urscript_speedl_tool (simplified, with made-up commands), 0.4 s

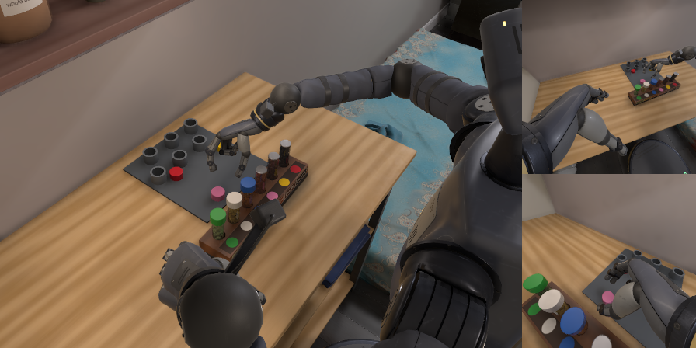R -44 795 798, -16 84 -52, -96 0 28, 48, tips 14 15 125, 24 78 126, 7 78 126, -10 40 65, -21 40 59. L -24 544 340, 36 86 37, 81 -8 -58, 96, tips 15 12 123, 21 -106 124, 4 -106 125, -13 -107 122, -28 -104 102. Base. Camera 907, 4 71 70, 100 -5 0

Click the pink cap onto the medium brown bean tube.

right: speedl(in_tool([-0.090, 0.044, 0.134, 0.08, 0.02, -0.10]), a=5)
right: rq_move(128)
right: set_thumb([0.000, 0.000, 0.000])
right: set_index([0.000, 0.000, 0.000])
right: set_middle([0.000, 0.000, 0.000])
right: set_ring([0.000, 0.002, 0.000])
right: set_little([0.002, -0.003, 0.002])
left: speedl(in_tool([0.000, 0.000, 0.000, 0.00, 0.00, 0.00]), a=5)
left: rq_move(0)
left: set_thumb([0.000, 0.000, 0.000])
left: set_index([0.000, 0.000, 0.000])
left: set_middle([0.000, 0.000, 0.000])
left: set_ring([0.000, 0.000, 0.000])
left: set_little([0.000, 0.000, 0.000])
set_base([0.000, 0.000, 0.000])
